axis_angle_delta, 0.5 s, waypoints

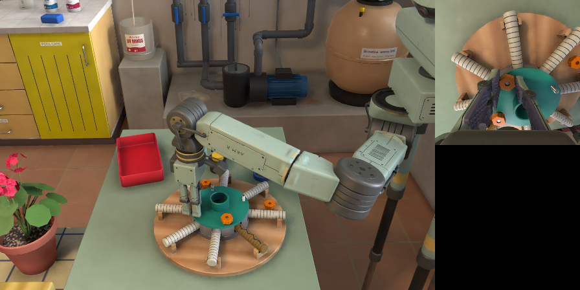R 733 176 87, 0 0 -100, -26 -97 0, 27. Base. Camera 626 929 775, 5 -83 -56, -100 -4 -2

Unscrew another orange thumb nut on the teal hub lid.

position: 0.0 0.0 0.0; rotation: -0.01 0.00 1.00 1.0; gripper: 1.9
base: 0.0 0.0 0.0
